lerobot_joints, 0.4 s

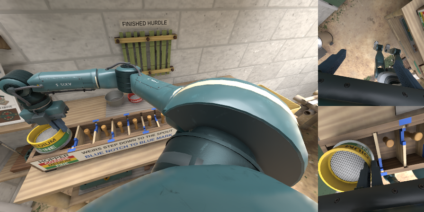R joints 82 22 -79 72 -99 96 92, 552 -113 163, -1 0 -100, -68 -73 1, 5. L joints 154 58 -115 99 -53 115 -138, 347 316 466, 0 0 -100, 0 -100 0, 110. Torso joints 446. Base. Head -59 42. Camera 72 -72 541, 38 -64 -67, -86 -51 0
{"right_j1.pos": 82.3, "right_j2.pos": 21.7, "right_j3.pos": -79.0, "right_j4.pos": 71.6, "right_j5.pos": -98.6, "right_j6.pos": 95.9, "right_j7.pos": 91.6, "right_grip.pos": 4, "left_j1.pos": 153.8, "left_j2.pos": 58.1, "left_j3.pos": -115.3, "left_j4.pos": 99.4, "left_j5.pos": -53.2, "left_j6.pos": 114.5, "left_j7.pos": -138.0, "left_grip.pos": 100, "t1.pos": 446.4, "forward.pos": 0.0, "left.pos": 0.0, "turn_left.pos": 0.0, "pan.pos": -59.1, "tilt.pos": 42.0}

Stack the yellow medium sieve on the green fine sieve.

{"right_j1.pos": 82.1, "right_j2.pos": 21.9, "right_j3.pos": -79.0, "right_j4.pos": 71.9, "right_j5.pos": -98.9, "right_j6.pos": 95.5, "right_j7.pos": 91.7, "right_grip.pos": 18, "left_j1.pos": 153.8, "left_j2.pos": 58.1, "left_j3.pos": -115.3, "left_j4.pos": 99.3, "left_j5.pos": -53.2, "left_j6.pos": 114.5, "left_j7.pos": -138.0, "left_grip.pos": 100, "t1.pos": 446.4, "forward.pos": 0.0, "left.pos": 0.0, "turn_left.pos": 0.0, "pan.pos": -59.1, "tilt.pos": 42.0}
